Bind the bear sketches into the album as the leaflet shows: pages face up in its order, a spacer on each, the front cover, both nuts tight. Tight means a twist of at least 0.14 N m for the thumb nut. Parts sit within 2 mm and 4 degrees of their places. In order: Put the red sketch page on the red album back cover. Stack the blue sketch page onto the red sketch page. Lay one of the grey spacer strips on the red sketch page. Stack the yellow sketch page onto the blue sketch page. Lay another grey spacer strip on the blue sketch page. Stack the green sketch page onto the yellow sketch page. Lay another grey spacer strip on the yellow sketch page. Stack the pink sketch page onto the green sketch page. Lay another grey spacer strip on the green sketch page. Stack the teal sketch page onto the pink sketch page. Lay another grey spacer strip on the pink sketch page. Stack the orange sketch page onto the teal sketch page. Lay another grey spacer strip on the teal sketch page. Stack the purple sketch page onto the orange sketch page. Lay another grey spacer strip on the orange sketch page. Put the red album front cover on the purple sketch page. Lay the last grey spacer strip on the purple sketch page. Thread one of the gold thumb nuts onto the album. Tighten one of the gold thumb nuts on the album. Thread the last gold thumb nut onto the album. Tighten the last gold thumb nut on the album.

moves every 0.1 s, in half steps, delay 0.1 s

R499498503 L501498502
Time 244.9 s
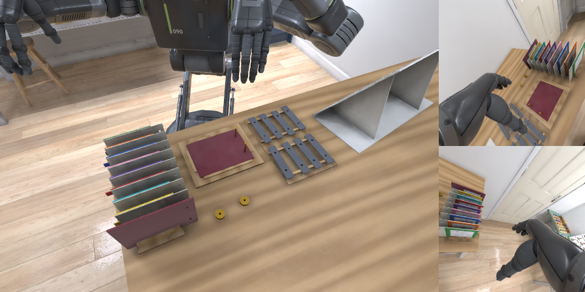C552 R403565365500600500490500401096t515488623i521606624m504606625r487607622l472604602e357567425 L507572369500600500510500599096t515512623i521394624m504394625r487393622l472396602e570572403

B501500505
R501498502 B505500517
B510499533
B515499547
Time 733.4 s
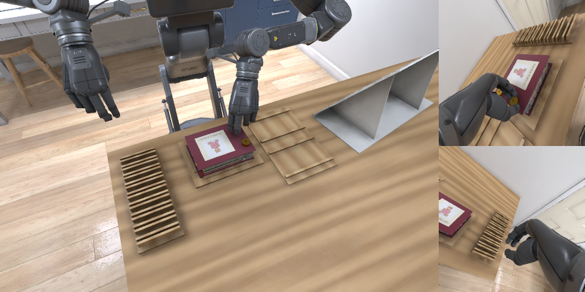C552 R434591350500600500532500405010t515534624i524559625m507559625r490540566l478539560e353540403 L508625371500600498528502596015t516468624i523438624m506437624r490460561l479460555e581578439

Ll500500498
Lt500476491m499510496r500499497l500499498
Lt500477491i498510496m499509496l500499498
Li498509497
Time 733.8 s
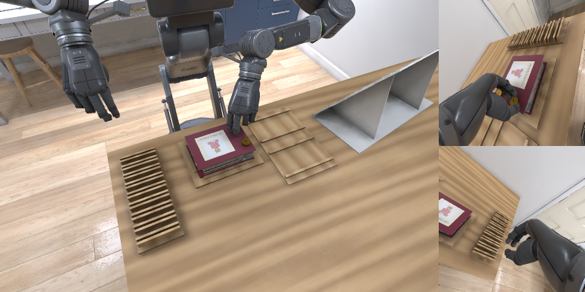C552 R434591350500600500532500405010t515534624i524559625m507559625r490540566l478539560e353540403 L508625371500600498530502595015t516468624i523438624m505438624r490459557l478459552e581578439

L502498499t502466484i498515494m500515493r499499499l500499499
Lt502464482i498517493m500516492
Lt502463481i497518493m500518492r500499499
Lr500499499
L502498499500510500500
L502500499500526500500
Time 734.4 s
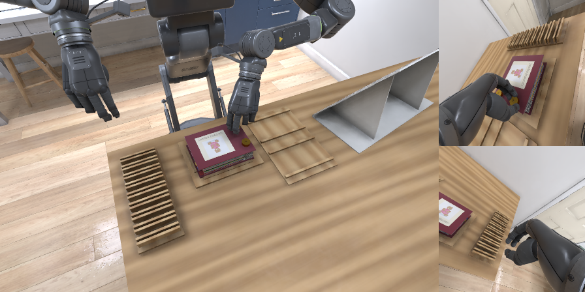C552 R434591350500600500532500405010t515534624i524559625m507559625r490540566l478539560e353540403 L508625371500600498533502594014t515467623i523439624m506437625r490458556l478458551e582578439

L502500499501536502500
L502500499501538502500
L500500500500538500500
L500500500500538500500
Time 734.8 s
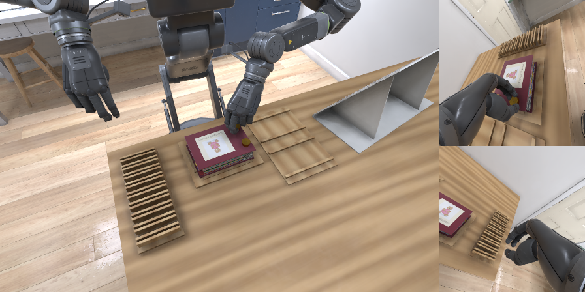C552 R434591350500600500532500405010t515534624i524559625m507559625r490540566l478539560e353540403 L508625371499600499557502582014t515467624i523439624m506437625r490458556l478458551e584574440

L500500500500538500500
L500500500500538500500
L500500500500540500500
L500500500501538502500
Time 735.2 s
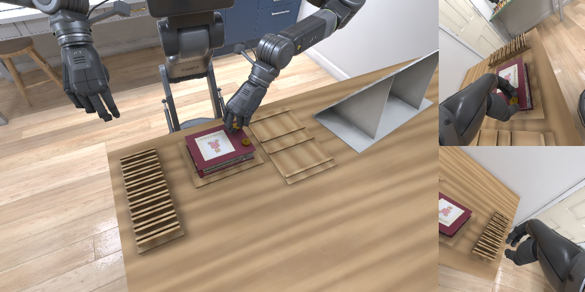C552 R434591350500600500532500405010t515534624i524559625m507559625r490540566l478539560e353540403 L508625371499600499577501564014t516467624i523439624m506438624r490458556l478458551e585570438

L500498500501528502500
L498498501
Lt499463482
hold
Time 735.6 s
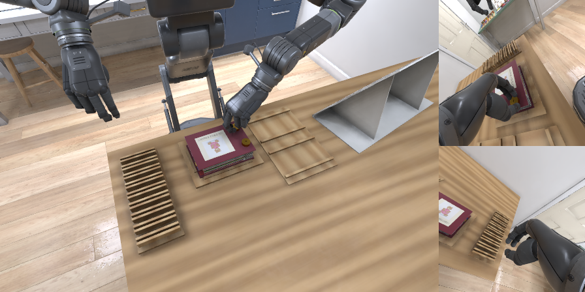C552 R434591350500600500532500405010t515534624i524559625m507559625r490540566l478539560e353540403 L508625371498600499584502554014t518468624i523439625m506438624r490458556l478458551e585569437

hold
L498500501500510500500
L498500501498522501500e496494490
L498498501498530501500t498463482
L498498501500532500500
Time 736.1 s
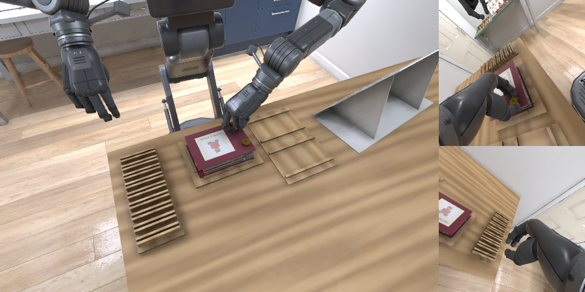C552 R434591350500600500532500405010t515534624i524559625m507559625r490540566l478539560e353540403 L508625371498600499591502542013t518467624i523440624m506438624r490458556l478458551e584568436

L500498500500532500500t497463481
L500500500500534500500
L500498500500524500500
Lt495463481
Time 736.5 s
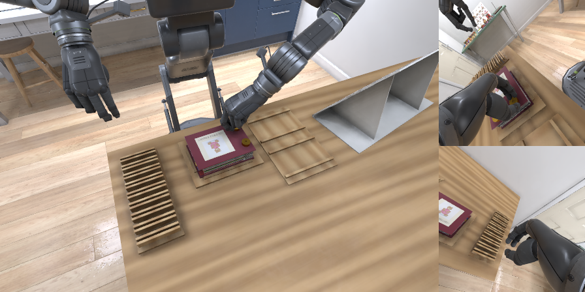C552 R434591350500600500532500405010t515534624i524559625m507559625r490540566l478539560e353540403 L508625371498600500597502523013t519467624i522440624m506438624r490458556l478458551e581569433

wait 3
Lt494463481
hold
hold
Lt493463481
L500498500500504500500
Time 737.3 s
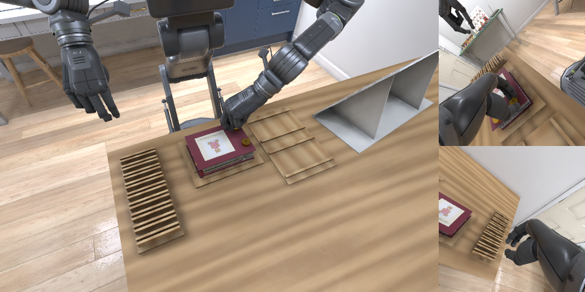C552 R434591350500600500532500405010t515534624i524559625m507559625r490540566l478539560e353540403 L508625371498600500597502522013t518467624i522440624m506438624r490458556l478458551e581569433

L500500500500512500500
L501500497500522500500
L501498497500528500500t492463481i499516493
L501498497498530501500
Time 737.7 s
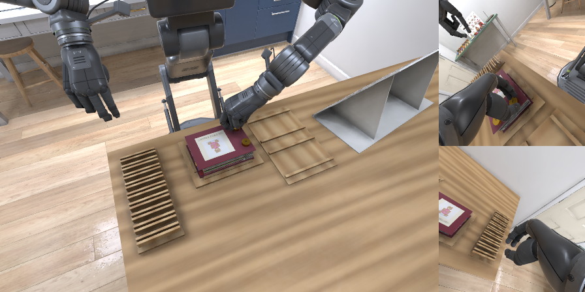C552 R434591350500600500532500405010t515534624i524559625m507559625r490540566l478539560e353540403 L508625371498600501600502510013t518467624i523440624m506438624r490458556l478458551e579570431

L499500498498530501500
L501498497500530500500i497510496m499518491
L500498496500520500500
Lm500519490
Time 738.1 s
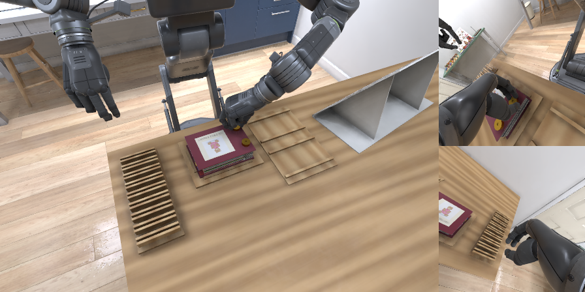C552 R434591350500600500532500405010t515534624i524559625m507559625r490540566l478539560e353540403 L508625371498600501600502491010t518465623i524443623m504438625r490458556l478458551e576570428

hold
L497500495
Lt491466482i498510496m503520489
hold
hold
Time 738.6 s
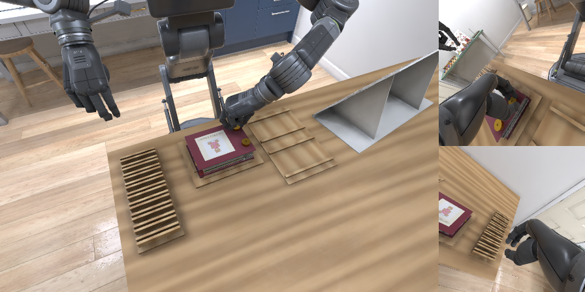C552 R434591350500600500532500405010t515534624i524559625m507559625r490540566l478539560e353540403 L508625372498600501600502491011t518466623i523443623m509436625r490458556l478458551e576570428

L496498490497510499500t504464481i498511495m494519491
L497498488497518499500
L497498488498522501500
L495498489498520501500t500468482e481492481
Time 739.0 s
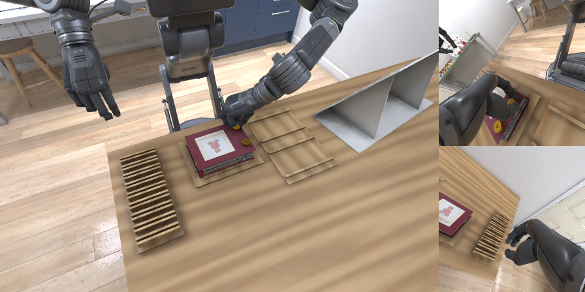C552 R434591350500600500532500405010t515534624i524559625m507559625r490540566l478539560e353540403 L509625372498600501598502482006t520463623i523447622m509436625r490458556l478458551e574570427

L495498489498512501500
Lt498469483
hold
Lt496469484
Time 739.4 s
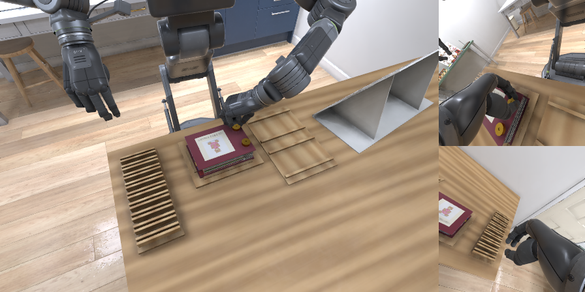C552 R434591350500600500532500405010t515534624i524559625m507559625r490540566l478539560e353540403 L509625372498600502597502474005t521462622i523447622m508437625r490458556l478458551e573569425

L495496489t497477489i498507497m497515493
L495494489t498492497i499502499m499505498
L495494489497488499500t500501500i500499500m501500500
L495494489499452498500m501499500
L499496491499416498500t499500499i500499500m500498500
L501496494498404501500t498499499i500498500m500498500e555490550
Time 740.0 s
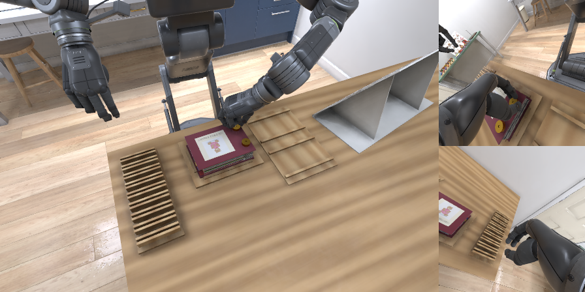C552 R434591350500600500532500405010t515534624i524559625m507559625r490540566l478539560e352540403 L508625371499600501600501505013t522468623i524445622m509435625r490458556l478458551e578569430

L501498494497408502500t498503499i500493501m500495500r500501501l500501501e542496545
L500498493497412502500t495507501i501488503m499495500r500503503l500500503e523530545
L499502498498414501500t493508501i500486503m498498500r500502506l500501504e501570547
L500498500500410500500t493507501m498502500e482588542
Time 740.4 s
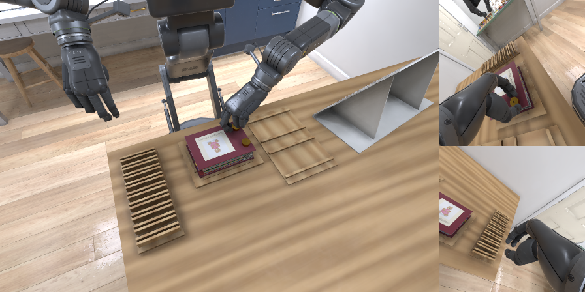C552 R434591350500600500532500405010t515534624i524559625m507559625r490540566l478539560e352540403 L507625371499600499576501564027t517473624i524433625m508430625r490460560l478459554e583575440

L503496501499406498500t496503501i500498501r500500503l501502504
L501496502497406499500t500500501i500502500r500500502
L500496500497438499500t501498500r500500502l501501503
Lr500500502
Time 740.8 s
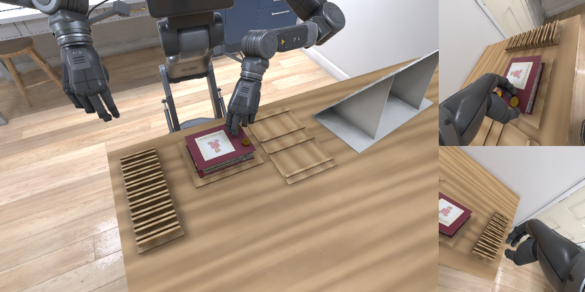C552 R434591350500600500532500405010t515534624i524559625m507559625r490540566l478539560e353540403 L508625371499600498527502596029t514476625i524432625m507432625r490460564l479461558e577587443

L503498501t501499500r500500502
Ll500500501
hold
hold
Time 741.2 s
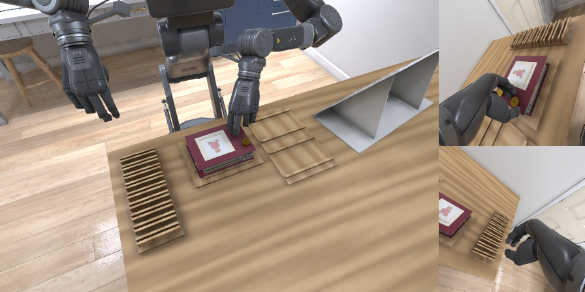C552 R434591350500600500532500405010t515534624i524559625m507559625r490540566l478539560e353540403 L508625370500600498525502597028t515475624i524432625m507432625r490460566l479461560e577587442

hold
L502500503
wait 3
L503500501t500495500i500504500m500505500
L503502501
Lt500495500i500504500m500505500
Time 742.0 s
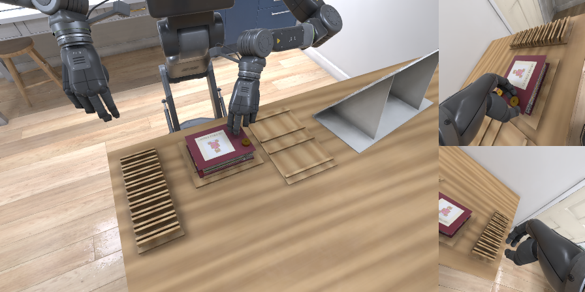C552 R434591350500600500532500405010t515534624i524559625m507559625r490540566l478539560e353540403 L508625370500600498526502597021t515471625i524435625m506436625r490460566l479461560e577587443

L501500502498502501500t500500499i500504500m500505500
L503500501498514501500i500504500m499500500
L503500501500530500500t500498499i500499500m500501499
L501498502500538500500t501482496i499505498m500507497r500499499l500500499
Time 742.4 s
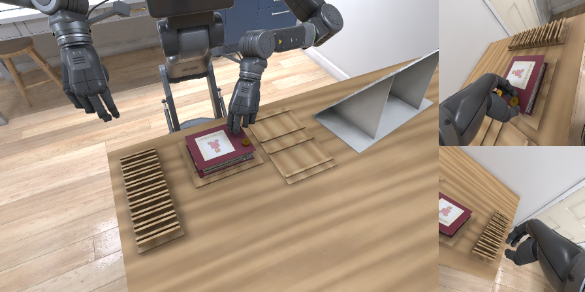C552 R434591350500600500532500405010t515534624i524559625m507559625r490540566l478539560e353540403 L508625370500600498536502593019t515472624i524437625m506437625r490460566l479461560e579586443

L501498502500538500500t503468488i498513495m499515493r500500497l501500497
L501498502501538502500t503465485i497516494m499517492r500500497
L498498501501538502500t502464482i497518493m499518491r500500497l501499497
L498498501498538501500t501466483i497517493r500500497l501500497
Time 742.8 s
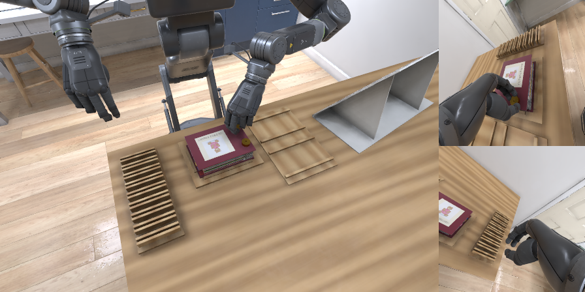C552 R434591350500600500532500405010t515534624i524559625m507559625r490540566l478539560e353540403 L508625371499600499560502580014t519467624i523438625m504440625r490460562l479461556e582582443

L499498503498538501500t500465482i497518493r500500497l500500498
L500498500500538500500t499464482m503517491r500500497l500500498
L500498500500534500500i498519492m503517491r500499497l500500498
L498498501500522500500t495465482i498520492l500499498
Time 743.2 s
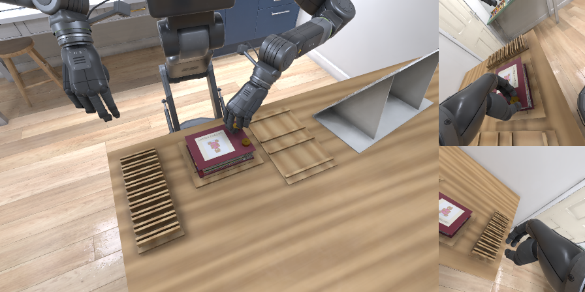C552 R434591350500600500532500405010t515534624i524559625m507559625r490540566l478539560e353540403 L508625370498600499579502561013t523467624i523438625m507440625r490460559l479461553e582578441

hold
Lt492464481i497518492m499516491r500499499l500499499
hold
L499498503500502500500t491464481r499499499l500499499
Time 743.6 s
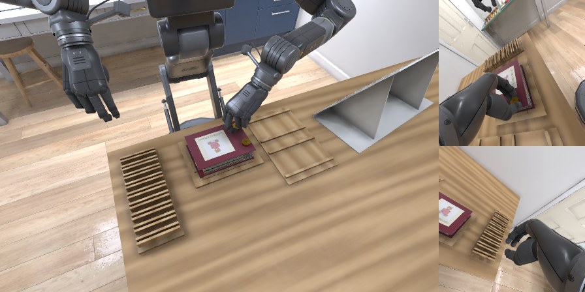C552 R434591350500600500532500405010t515534624i524559625m507559625r490540566l478539560e353540403 L508625371498600499581502558012t522467624i522438624m504441624r490459557l478459552e582578440

L501498502500510500500
L501498502500518500500t491464481r500499499l500499499
L500498500500522500500
L500498500500520500500t489465481i499520492m501517491r500499499
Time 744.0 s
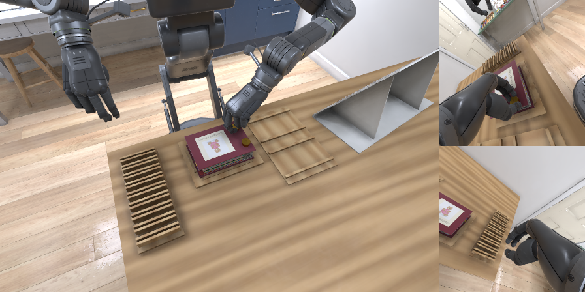C552 R434591350500600500532500405010t515534624i524559625m507559625r490540566l478539560e353540403 L508625371498600499587502550012t522466623i522437625m504441624r490458556l478458551e582578439

L501498502500514500500
hold
Lt489466482i498515494m504518490
Li498514494m504519489
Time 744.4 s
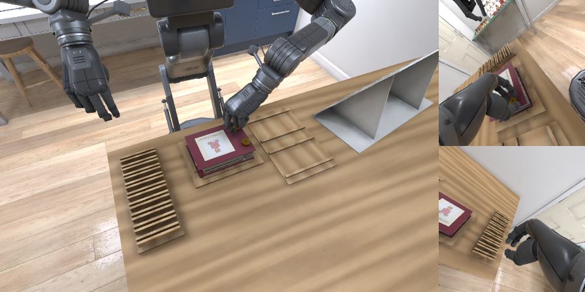C552 R434591350500600500532500405010t515534624i524559625m507559625r490540566l478539560e353540403 L508625371498600499590502544009t520465623i524441624m501440624r490457555l478458551e582578439

hold
Li496512495m500519490
L506498494i497507498m494518492
Li499504499m495519491
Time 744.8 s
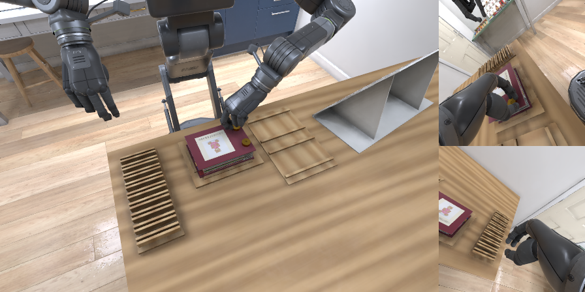C552 R434590350500600500532500405010t515534624i524559625m507559625r490540566l478539560e353540403 L507625373498600500590502544007t514465623i522450621m507436625r490457555l478458551e582578439

Li500500501m498523488
L508502486498500501500
L506502487498512501500
L506500487499522498500i500498500m495521489
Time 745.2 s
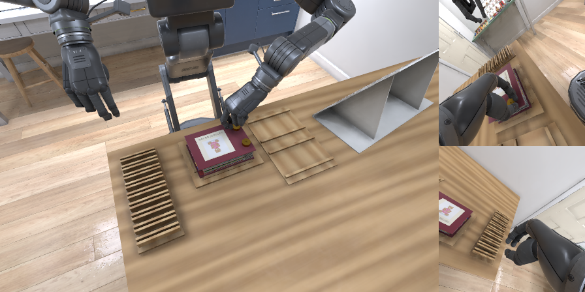C552 R434591350500600500532500405010t515534624i524559625m507559625r490540566l478539560e353540403 L507625372497600499591503541007t515465623i522450621m511437625r490457555l478458551e581578439

L506500487499518498500
Lt505465482i499505497m494520491
hold
hold
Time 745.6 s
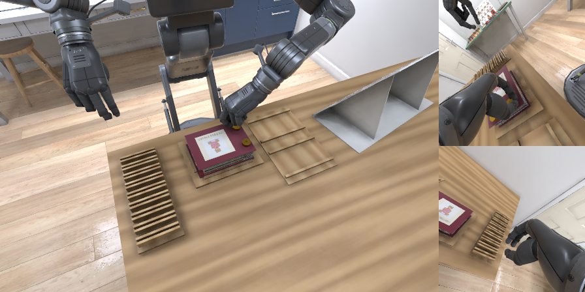C552 R434590350500600500532500405010t515534624i524559625m507559625r490540566l478539560e353540403 L507625373497600500594503533000t519458621i522449621m511439624r490457555l478458551e580577437

Lt500476488i499507497m495517493
Lt499495498i499506498m499502499
Lt499505501i499503499m501495501
L516500488t498506501i499502499m502494501
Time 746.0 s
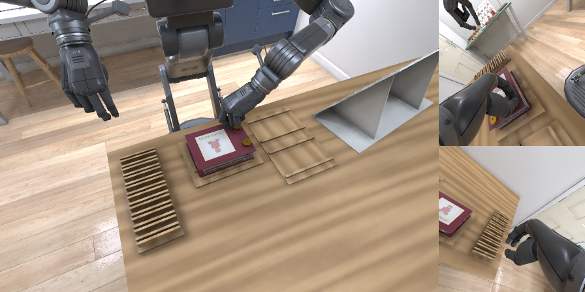C552 R434591350500600500532500405010t515534624i524559625m507559625r490540566l478539560e353540403 L506625372497600500595503532000t522456620i523445623m510441623r490457555l478458551e580577437

L514480492t497506502i499502499m502495501
L512454497499496498500t495507502i500501499m501496501
L513438509499484498500t494511502i500496500m500495500r500500501l500500501
L511436526500470500500t494516502i501486503m498491501r500501504l500502504
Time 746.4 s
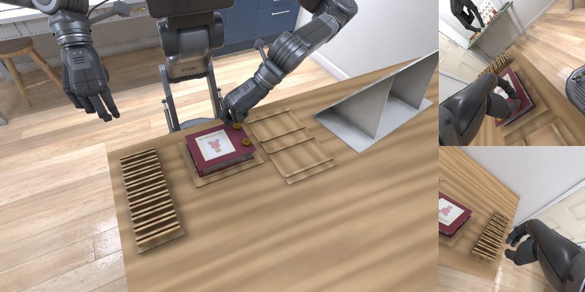C552 R434591349500600500532500405010t515534624i524559625m507559625r490540566l478539560e353540402 L508617372498600499593502537009t519464622i522445622m511435624r490457556l478458551e583574438

L512444538500456500500t497514502i501486503m497493501r500503505l500501503
L514450545500448500500t498509501i501489502r500502506l501502505
L515454550500444500500t499504501m497499500r500501503l500500503
L514456548501444502500i501497501r500500502l500500503e526482531
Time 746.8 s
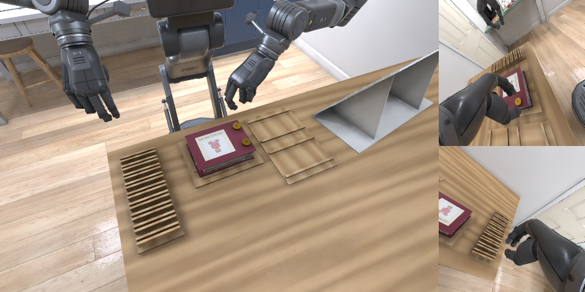C552 R434591350500600500532500405010t515534624i524559625m507559625r490540566l478539560e353540403 L511606380499600498574502567034t516478624i523430625m508428625r490460562l478460556e590570445

L513460544501448502500t499501500r500500502
L512464538500456500500i500499500
L508472528500466500500r500500502l501500501
L506482520500476500500r500500502
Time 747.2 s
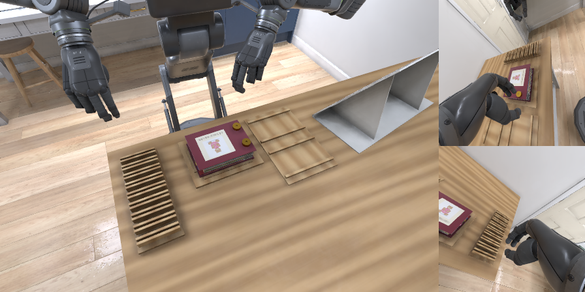C552 R434591350500600500532500405010t515534624i524559625m507559625r490540566l478539560e353540403 L513599388499600497548503588035t515479624i524428625m507428625r490460564l478460558e593568449

L504492510
L502496503l500501501
hold
hold
